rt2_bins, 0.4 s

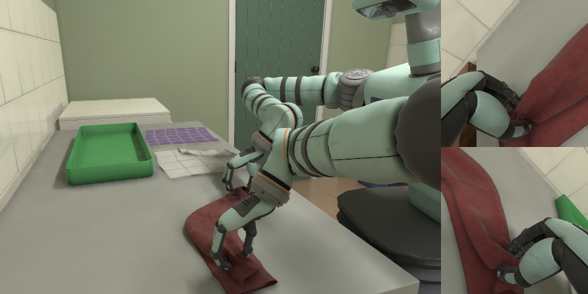R 455 -105 22, 2 0 -100, 100 -4 2, 20, tips 13 23 104, 18 56 105, 3 56 106. L 499 168 22, 1 0 -100, -93 -35 -1, 20, tips 13 -23 104, 18 -56 105, 4 -56 105. Base. Camera 554 628 346, -7 -96 -28, -100 7 0

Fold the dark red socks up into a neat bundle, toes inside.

0 128 128 130 128 128 128 184 128 126 128 128 130 128 128 130 128 128 128 130 128 128 128 228 128 123 127 128 131 127 128 130 128 128 128 128
